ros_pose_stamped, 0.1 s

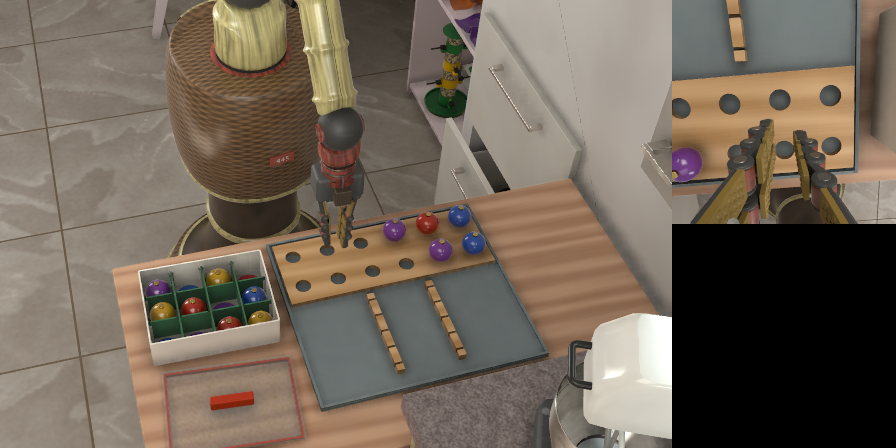R 548 -36 123, 0 -1 -100, -19 -98 1, 19. Base. Camera 1717 -641 1557, -61 31 -73, 43 90 3
pose: {position: {x: 0.5483, y: -0.0365, z: 0.1229}, orientation: {x: 0.995, y: -0.097, z: 0.001, w: 0.005}}
gripper: {position: 0.0189}
base: {forward: 0.0000, left: 0.0000, turn_left: 0.000}

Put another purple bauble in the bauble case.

pose: {position: {x: 0.5370, y: 0.0162, z: 0.1233}, orientation: {x: 0.995, y: -0.097, z: 0.000, w: 0.000}}
base: {forward: 0.0001, left: 0.0001, turn_left: 0.000}
